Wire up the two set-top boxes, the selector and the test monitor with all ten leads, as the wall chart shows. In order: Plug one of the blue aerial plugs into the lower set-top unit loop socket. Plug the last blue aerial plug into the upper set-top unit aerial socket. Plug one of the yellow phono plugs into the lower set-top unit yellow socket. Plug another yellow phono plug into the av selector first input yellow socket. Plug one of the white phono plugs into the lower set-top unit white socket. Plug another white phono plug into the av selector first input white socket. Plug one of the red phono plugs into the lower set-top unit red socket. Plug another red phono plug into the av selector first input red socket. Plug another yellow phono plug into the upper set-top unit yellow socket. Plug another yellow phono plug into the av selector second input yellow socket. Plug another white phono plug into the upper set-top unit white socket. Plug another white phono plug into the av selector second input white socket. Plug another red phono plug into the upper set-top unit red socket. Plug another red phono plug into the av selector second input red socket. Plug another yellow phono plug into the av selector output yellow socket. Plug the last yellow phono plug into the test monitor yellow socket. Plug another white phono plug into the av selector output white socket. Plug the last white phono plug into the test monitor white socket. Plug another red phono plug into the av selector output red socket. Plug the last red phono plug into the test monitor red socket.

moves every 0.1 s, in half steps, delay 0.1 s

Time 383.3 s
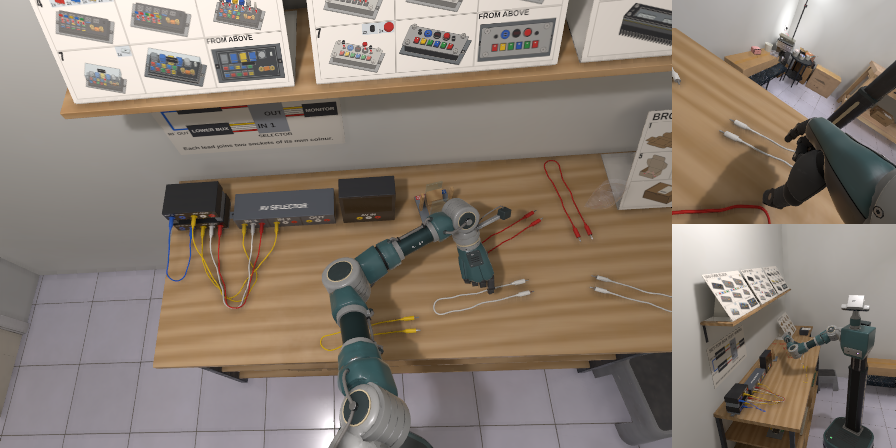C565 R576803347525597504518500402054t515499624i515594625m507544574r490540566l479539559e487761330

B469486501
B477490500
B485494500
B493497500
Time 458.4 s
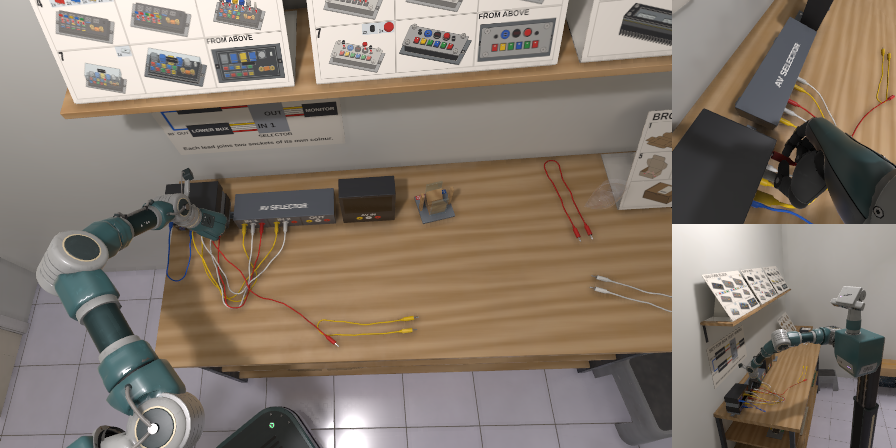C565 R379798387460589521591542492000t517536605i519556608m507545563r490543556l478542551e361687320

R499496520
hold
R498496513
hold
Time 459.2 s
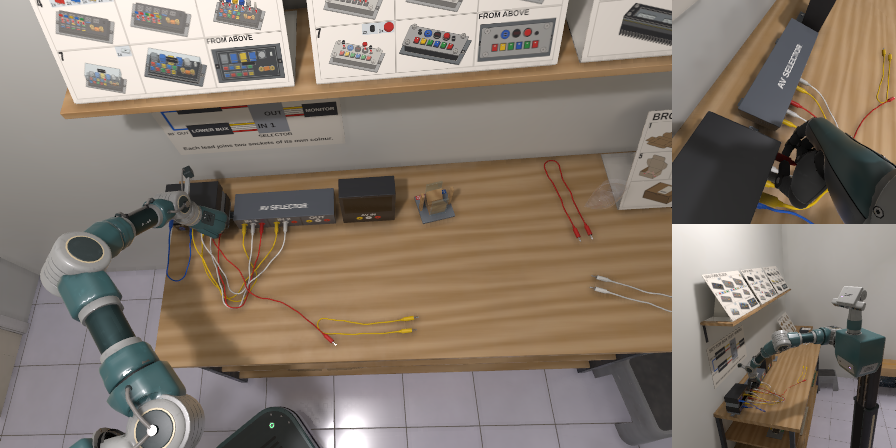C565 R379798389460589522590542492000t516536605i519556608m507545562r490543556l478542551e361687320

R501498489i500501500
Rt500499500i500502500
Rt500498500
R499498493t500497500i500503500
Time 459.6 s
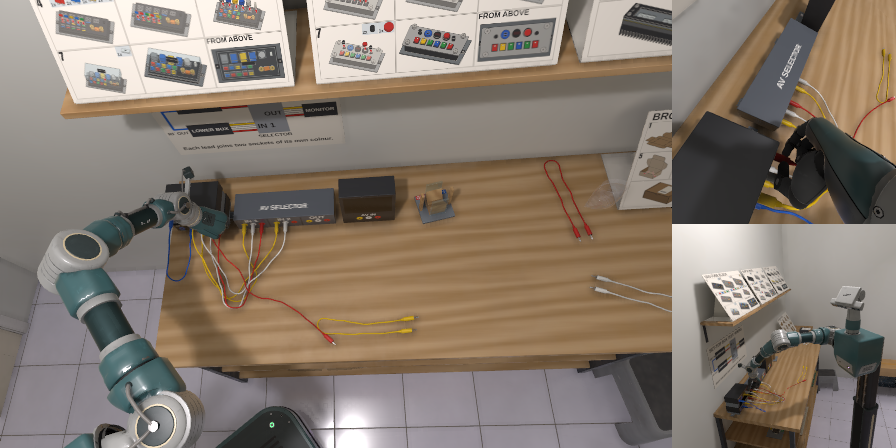C565 R379798388460589521591542492002t517534606i518558608m507545562r490543556l478542551e360686320

Rt500492501i499508500m500499505r500500503l500500502
Rm500498507r500498506l500499503
R503492495t500498500i499504499m500499509r500496505l500499503
R506484492t501502500i500501500m500500506r500498505l501498505
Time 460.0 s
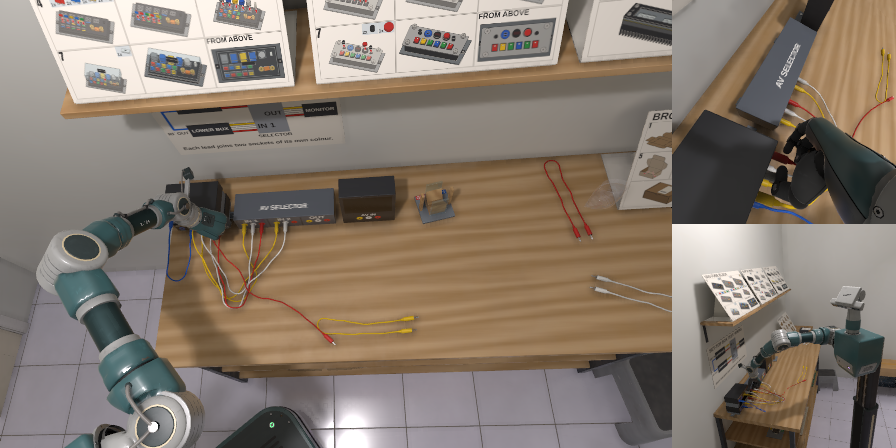C565 R379798388460589521591542492012t517527606i518565608m507543568r490542560l478541554e360685319

R511472482t501502500m500501504r500501503e506470500
R513464470503498500500r500501503l501499504e507450496
R513460451507494499500m500500502r500500502l500500502
R509462438510492499500e485446471
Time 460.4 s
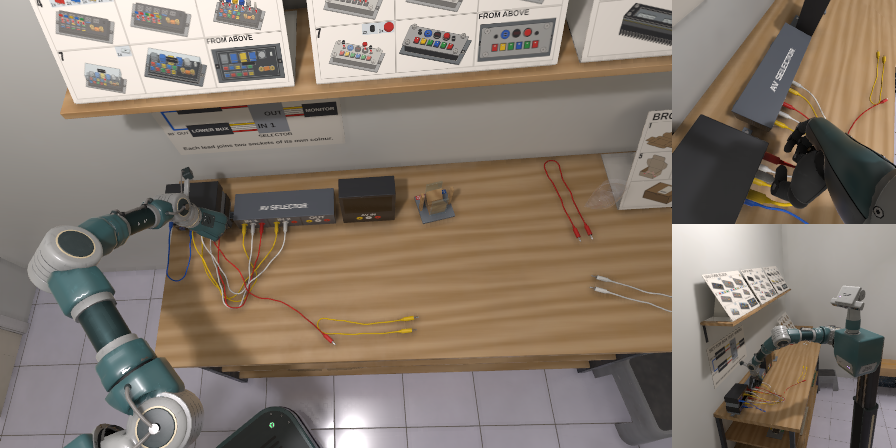C565 R382792383460589522590542494011t517529606i518566608m507544573r490541565l479539559e361675318

R506466441510494499500r500499501l500500501e478458466
R504474453507496499500e480474472
R501486475e488490484
R502496490e497500497
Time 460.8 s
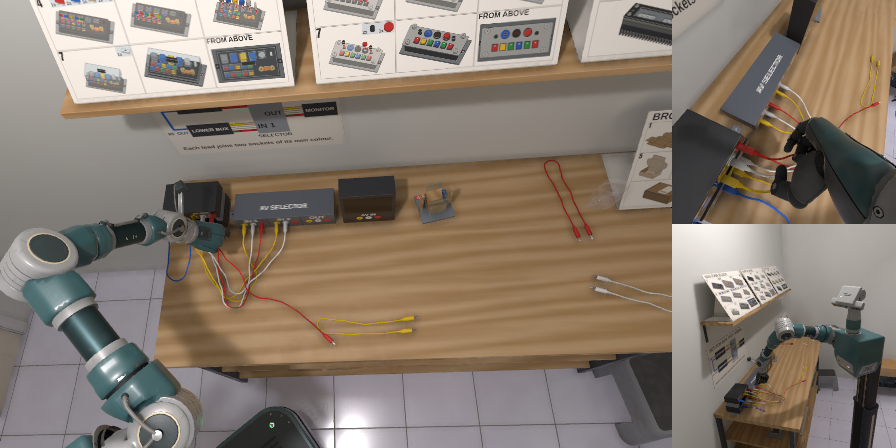C565 R383785373460588526591541501011t518529606i518566608m507543574r490540566l479539560e357668312

Re499506501
hold
hold
R512482484501512499500t500499500
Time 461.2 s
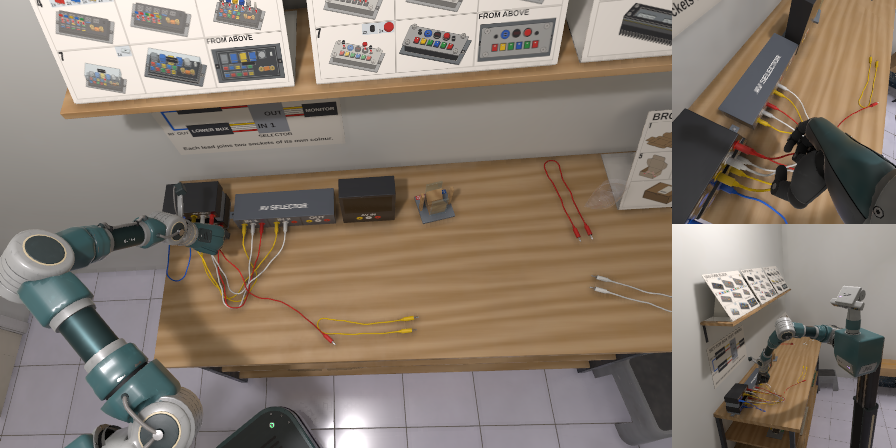C565 R383785373460588525591541500011t518529606i518566608m507543574r490540566l479539560e357668311

R528466472500526497500e486484478
R546450456499542493500e483476469
R560444444496556490500e483474467
R564450440496562490500e489480475
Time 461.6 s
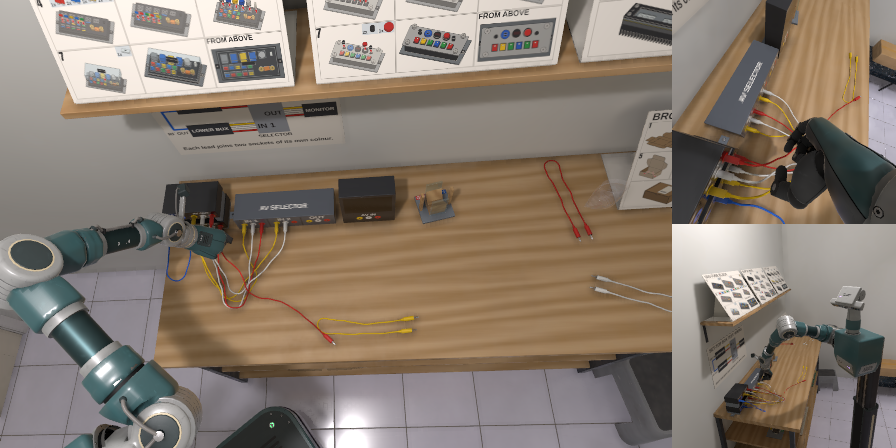C565 R390778366470589533590538480011t518528606i518566608m507543575r490540566l479539560e354662305

R567460443493562490500e501480489
R568472444493562490500e511486503
R570482443492562491500e524486518
R568492441490562492500e538486530
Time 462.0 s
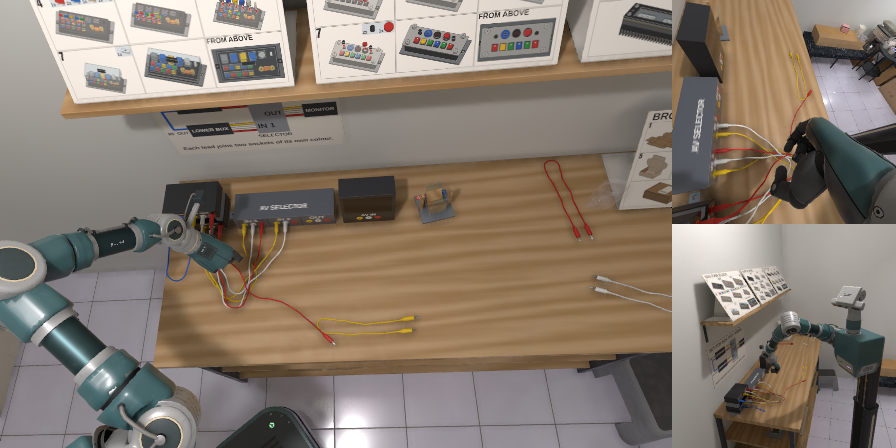C565 R405770355493592538574530441011t518528606i518566608m507543575r490540566l479539560e356657305

R567496443490562492500e552486540
R567500443490562492500e556490544
R567500443489562494500e536512540
R567502443489562497500e512540535
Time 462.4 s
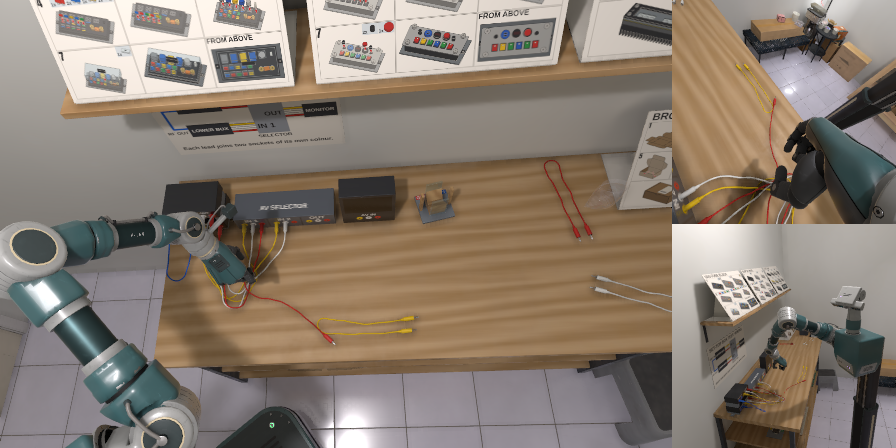C565 R420769343514594530542522412011t518528606i518566608m507543575r490540566l479539560e366656313

R565502444487562498500e501558534
R565500444489560499500e522554542
R570502446487560501500e552538552
R571510444489562502500e576532558
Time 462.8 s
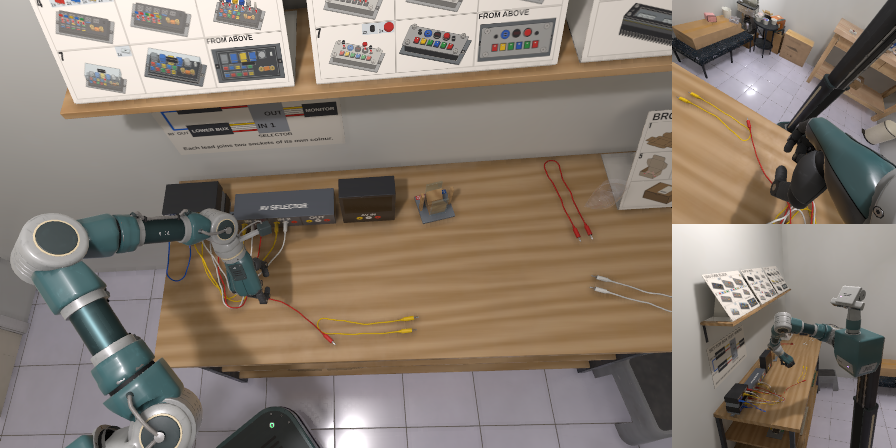C565 R434769331526596513499514401011t518528606i518566608m507543575r490540566l479539560e371665321

R571524444489560502500e580550560
R565550447488558505500e566596559
R558576451491554505500e561636553
R546600461493542504500e562634539
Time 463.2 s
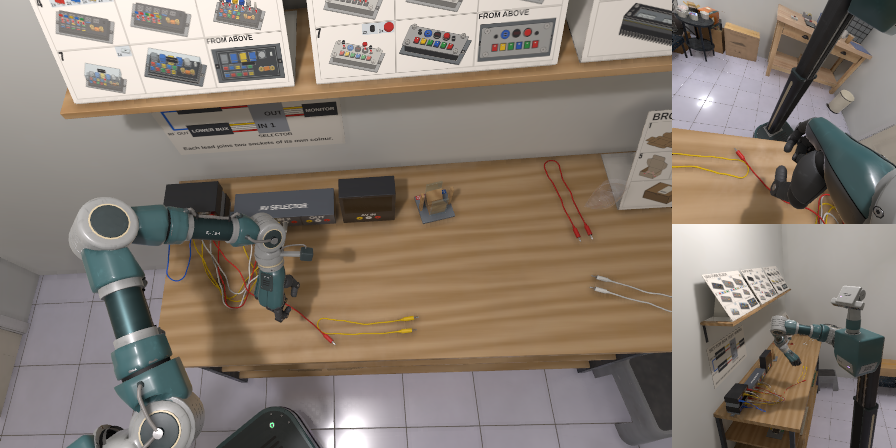C565 R449777319525597493456505410011t518528606i518566608m507543575r490540566l479539560e385683333

R534614472496528504500
R522606480497520503500e541620506
R517588482499516501500e519624491
R509566486500510503500e507602483
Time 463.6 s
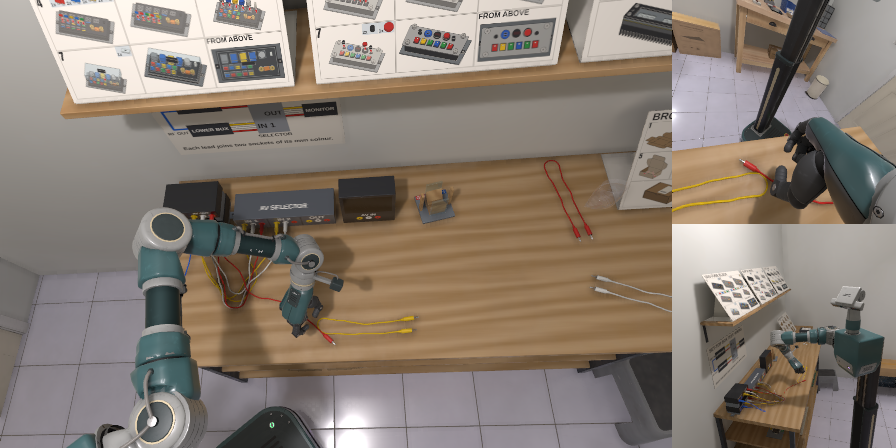C565 R456799313521596484438500422011t518528606i518566608m507543575r490540566l479539560e394709335

R505544490500506503500e509570486
R502522493501504501500e506536492
hold
hold
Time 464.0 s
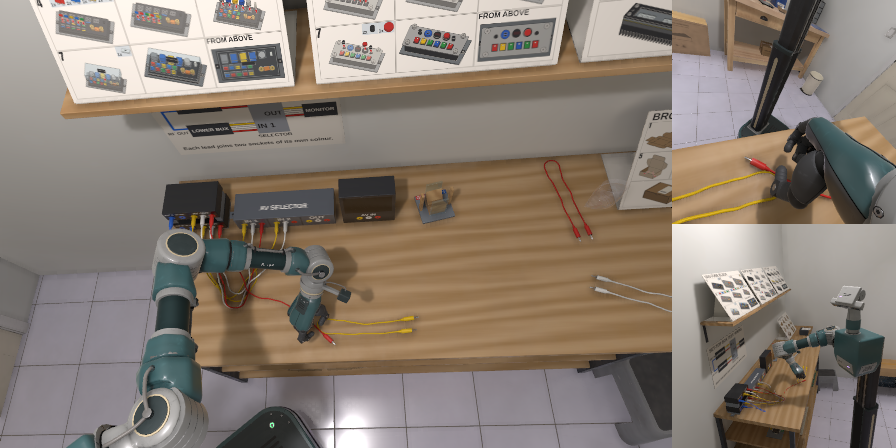C565 R457808312519597483434500425011t518528606i518566608m507543575r490540566l479539560e394718333

hold
R510508491
R522520480
R533528471
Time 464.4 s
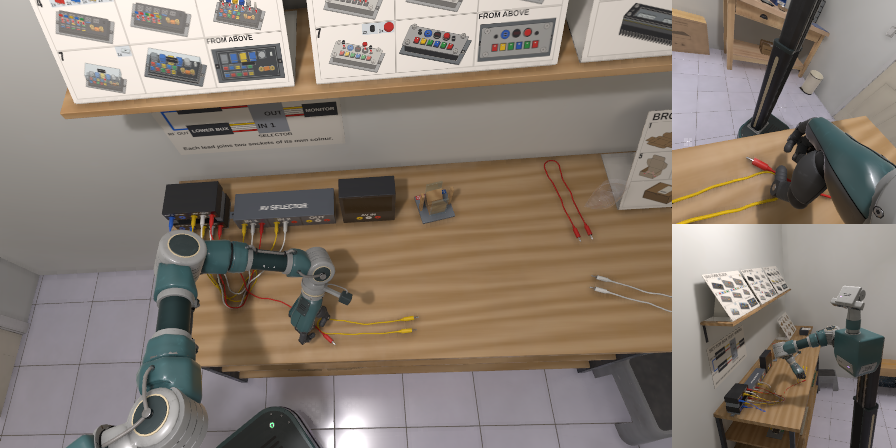C565 R459810310519597483434500425011t518528606i518566608m507543575r490540566l479539560e396720333

R534532469e524554484
R527536473e520558480
R517536482e514552480
R499528493500500500500e504538483
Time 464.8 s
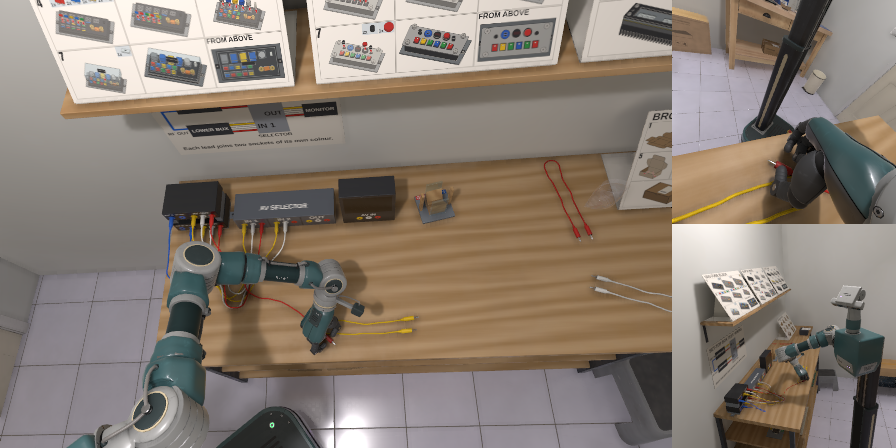C565 R465817305519597483434500425011t518528606i518566608m507543575r490540566l479539560e400730329

R485520498e489526485
R479510500
R477502502
R480498502
